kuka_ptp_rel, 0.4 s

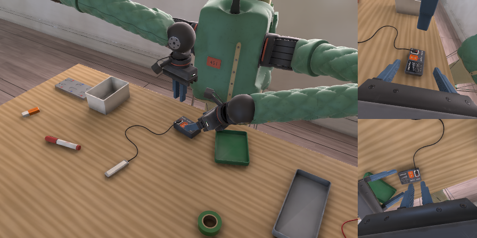R joints 129 39 -106 131 -61 79 -73, 504 -67 986, 0 -1 -100, -37 -93 1, 18. L joints 115 48 -113 129 143 -41 121, 523 8 914, -29 -71 -65, -93 38 0, 86. Torso joints 457. Camera 1246 217 1541, -72 -28 -64, -37 93 1

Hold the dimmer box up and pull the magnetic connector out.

R: PTP_REL {A1 -0.09, A2 0.27, A3 0.00, A4 0.01, A5 -0.09, A6 -0.30, A7 0.31}
L: PTP_REL {A1 -1.23, A2 -1.62, A3 -0.77, A4 0.36, A5 -1.56, A6 2.46, A7 0.60}
L: GRIP(83.0)
